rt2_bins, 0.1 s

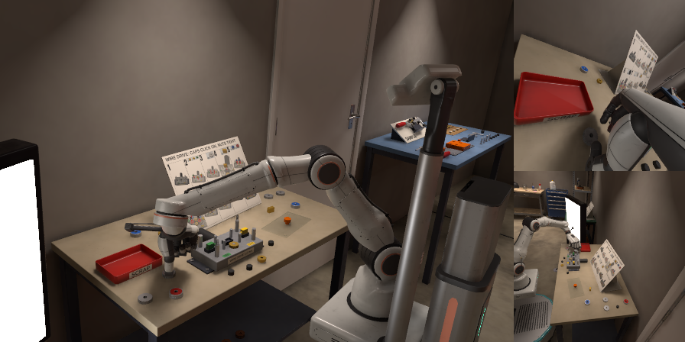R 577 365 31, 3 -5 -100, 64 -77 6, 26, tips 24 33 154, 23 99 157, 9 61 105, -14 57 94, -30 55 84. Base. Camera -326 1218 794, 55 -77 -34, -80 -60 6

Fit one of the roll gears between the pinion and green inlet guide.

0 128 128 128 128 128 128 207 128 128 128 128 128 128 128 128 128 128 128 128 128 128 128 128 128 128
